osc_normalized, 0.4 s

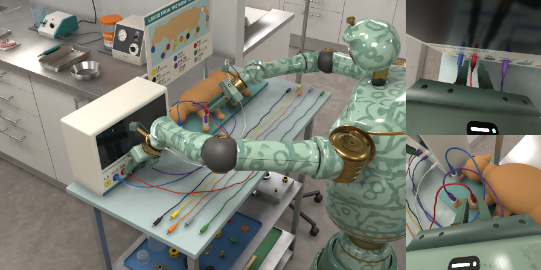R 662 -52 80, 53 63 -57, 77 -64 0, 21. L 689 380 63, 57 23 -79, -7 -94 -33, 21. Base. Camera -141 1184 1003, 46 -67 -58, -83 -55 -2

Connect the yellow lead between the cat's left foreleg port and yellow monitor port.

[-0.357, -0.263, 0.183, -0.200, 0.076, 0.079, 0.61, -0.218, -0.017, 0.115, -0.036, -0.058, 0.280, 0.61, 0.000, 0.000, 0.000]
